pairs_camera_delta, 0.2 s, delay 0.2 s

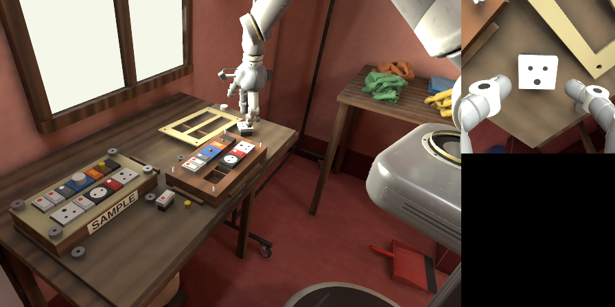R 53 -131 1033, -7 80 59, -21 -59 78, 58, tips 0 -42 175, 30 124 157, 0 40 178, -30 124 157. Camera 566, 7 -82 -57

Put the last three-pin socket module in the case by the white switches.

position x=-2 y=+24 z=+17 rotation rx=+0.0 ry=-0.5 rz=+0.1 grip=+1 thumb thumb_x=+0 thumb_y=+0 thumb_z=+0 index index_x=+0 index_y=+1 index_z=-1 middle middle_x=+0 middle_y=+0 middle_z=+0 ring ring_x=+0 ring_y=+0 ring_z=+0
